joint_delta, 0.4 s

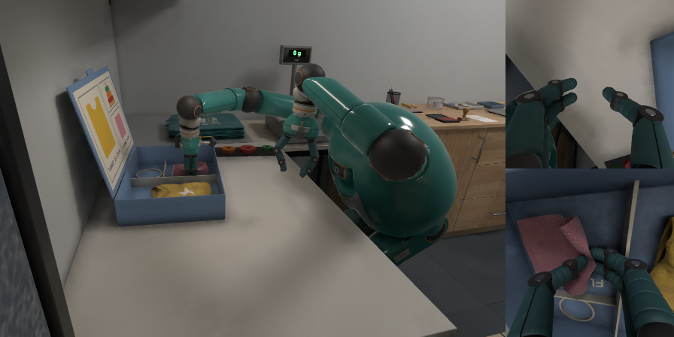R joints 137 37 -87 52 96 -101 -42, 662 -97 788, -1 -20 -98, 7 98 -20, 2, tips 0 -11 143, 12 8 145, -12 8 145. L joints 138 78 -60 124 -62 105 55, 409 170 901, 9 1 -100, 88 -47 7, 35, tips 0 27 145, 12 -26 146, -12 -26 146. Torso joints 225. Base. Camera 732 903 1243, -25 -88 -40, -97 26 4

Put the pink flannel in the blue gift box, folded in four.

R506487503481500493496526t500490503i500516502m500517502 L500500500500500500500501t500501500i500500500m500500500 B500500500
